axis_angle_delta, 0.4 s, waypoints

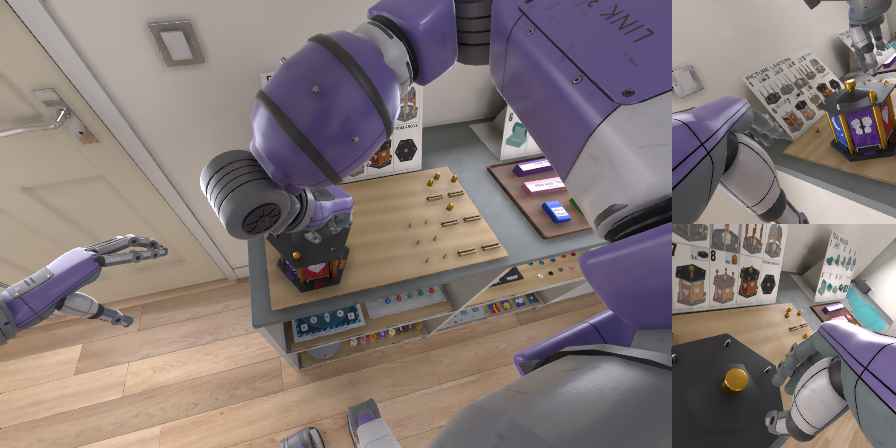R 355 -101 1005, 0 -4 -100, 39 -92 4, 26, tips 15 26 124, 24 67 125, 6 67 125, -10 40 66. L 366 207 993, 12 -45 -88, -67 62 -41, 96, tips 15 12 123, 21 -106 124, 4 -106 125, -13 -107 122. Base. Head -21 55. Camera 99 -25 1401, 54 -20 -82, -35 -94 0

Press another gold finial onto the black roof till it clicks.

right position: 2.2 -13.6 -4.5; rotation: 0.99 -0.08 0.08 0.7; gripper: 2.6; thumb: 0.0 0.0 0.0; ring: 0.0 0.0 0.0
left position: 0.0 0.0 0.0; rotation: 0.99 0.04 -0.13 0.1
base: 0.0 0.0 0.0
